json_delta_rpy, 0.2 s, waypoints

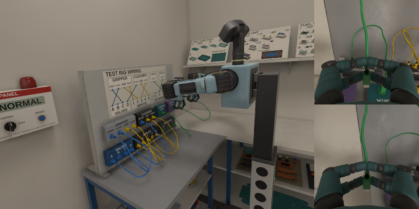R 430 -190 260, 0 0 -100, 8 100 0, 0, tips 19 -5 106, 19 5 106, -19 13 107, -19 -12 107. L 459 0 243, 3 1 -100, -8 100 1, 0, tips 19 6 107, 19 -5 106, -19 -12 107, -19 13 107. Base. Camera -190 1090 602, 60 -76 -23, -79 -60 -8

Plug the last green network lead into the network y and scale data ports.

{"right": {"position": {"x": 12.3, "y": -12.5, "z": 8.1}, "rotation": {"roll": -0.2, "pitch": -0.3, "yaw": 4.5}, "thumb": {"thumb_x": 0.2, "thumb_y": 10.0, "thumb_z": -9.2}, "index": {"index_x": 0.0, "index_y": -16.1, "index_z": -17.1}, "middle": {"middle_x": 0.0, "middle_y": -19.0, "middle_z": -17.1}, "ring": {"ring_x": 0.0, "ring_y": 18.7, "ring_z": -17.2}}, "left": {"position": {"x": 14.8, "y": -30.9, "z": -45.6}, "rotation": {"roll": -0.1, "pitch": -2.2, "yaw": -4.0}, "thumb": {"thumb_x": 0.1, "thumb_y": -10.5, "thumb_z": -9.9}, "index": {"index_x": 0.0, "index_y": 15.7, "index_z": -16.0}, "middle": {"middle_x": 0.0, "middle_y": 18.7, "middle_z": -16.4}, "ring": {"ring_x": 0.0, "ring_y": -18.3, "ring_z": -15.5}}, "base": {"forward": 0.0, "left": 0.4, "turn_left": 0.0}}
